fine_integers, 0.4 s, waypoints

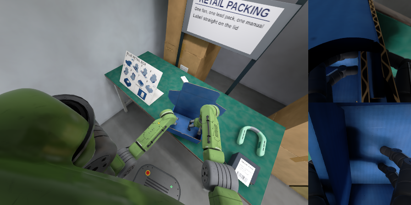R 511 -104 19, 1 -3 -100, -1 100 -3, 76, tips 19 -46 147, 18 46 146, -18 45 146, -18 -46 146. L 511 101 19, 47 2 -88, -2 100 1, 6, tips 18 13 126, 18 -9 126, -18 -8 129, -18 13 126. Base. Camera 93 33 797, 52 26 -81, 44 -90 0
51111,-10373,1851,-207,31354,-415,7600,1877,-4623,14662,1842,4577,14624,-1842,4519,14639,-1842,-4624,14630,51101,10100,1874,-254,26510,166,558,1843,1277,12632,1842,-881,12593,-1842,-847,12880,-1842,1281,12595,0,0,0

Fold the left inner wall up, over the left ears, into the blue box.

50633,-10718,600,-163,31414,-1061,7651,1876,-4634,14660,1842,4589,14763,-1842,4276,14669,-1842,-4629,14636,50736,10221,-242,-224,26492,56,0,1843,1126,12545,1842,-528,12319,-1842,251,12111,-1842,483,12322,-2,-11,-1
